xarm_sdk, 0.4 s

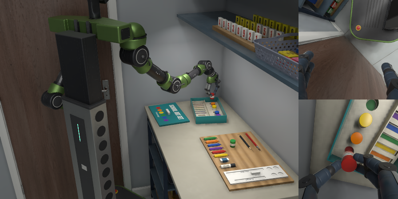R 770 -316 951, 1 -2 -100, -94 34 -2, 21, tips 0 -20 145, 12 18 147, -12 19 146. L 128 221 768, 21 0 -98, -98 0 -21, 126, tips 0 75 145, 12 -74 147, -12 -74 147. Base. Camera -1103 -1330 1857, 69 60 -41, 64 -77 -4
right.set_servo_cartesian([769.8, -316.1, 950.5, -178.9, -0.9, -110.2])
right.set_gripper_position(141)
right.move_thumb(0.0, -19.7, 144.8)
right.move_index(11.5, 17.9, 146.6)
right.move_middle(-11.5, 18.8, 146.5)
left.set_servo_cartesian([128.1, 221.4, 768.0, -167.9, 0.0, -90.1])
left.set_gripper_position(850)
left.move_thumb(0.0, 75.2, 145.4)
left.move_index(11.5, -74.1, 146.5)
left.move_middle(-11.5, -74.1, 146.5)
base.move(0.0, 0.0, 0.0)

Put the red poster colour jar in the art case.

right.set_servo_cartesian([767.6, -312.6, 915.8, -171.4, -5.1, -110.6])
right.set_gripper_position(44)
right.move_thumb(0.0, -9.9, 141.5)
right.move_index(11.5, 9.1, 143.5)
right.move_middle(-11.5, 10.8, 144.4)
left.set_servo_cartesian([128.1, 221.6, 767.9, -167.8, 0.0, -90.1])
base.move(0.0, -0.1, 0.0)
